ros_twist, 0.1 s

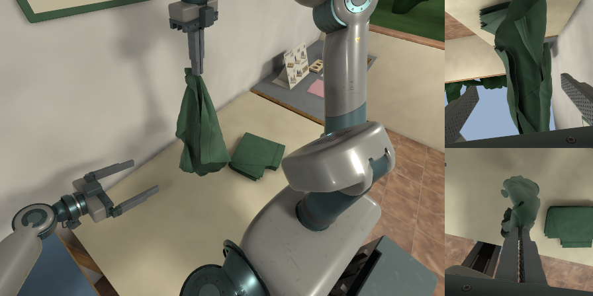R 521 -46 666, -1 0 -100, 29 -96 0, 4. L 471 215 406, 13 -94 -31, 99 14 0, 128. Base. Camera 58 263 955, 48 -45 -75, -64 -77 5

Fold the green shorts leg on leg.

right_twist: {linear: {x: -0.005, y: -0.003, z: 0.001}, angular: {x: -0.04, y: -0.05, z: -0.74}}
right_gripper: {position: 0.000}
left_twist: {linear: {x: 0.010, y: -0.039, z: -0.031}, angular: {x: 0.00, y: -0.01, z: -0.10}}
left_gripper: {position: 0.128}
cmd_vel: {linear: {x: 0.000, y: 0.000}, angular: {z: 0.00}}
